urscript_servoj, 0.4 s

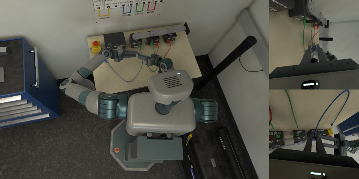R joints 16 10 -30 114 31 -67 15, 595 52 124, 51 65 -56, -54 75 38, 15. L joints 30 44 -47 100 103 -38 -141, 608 93 135, 29 -88 -37, 22 -31 92, 24. Torso joints 853. Base. Camera -160 185 1395, 35 -7 -93, 2 -100 8
servoj([0.2809, 0.1659, -0.5314, 1.9941, 0.5412, -1.1754, 0.2625]) # right
rq_move(225) # right
servoj([0.5317, 0.7621, -0.8259, 1.7465, 1.7904, -0.6648, -2.4676]) # left
rq_move(207) # left
set_torso([0.853])
set_base([0.000, 0.000, 0.0000])

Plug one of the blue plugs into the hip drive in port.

servoj([0.2736, 0.1508, -0.5396, 1.9839, 0.4838, -1.1617, 0.2672]) # right
rq_move(255) # right
servoj([0.6685, 0.9243, -0.9108, 1.8329, 1.5984, -0.8139, -2.0697]) # left
set_base([0.000, 0.000, 0.0001])
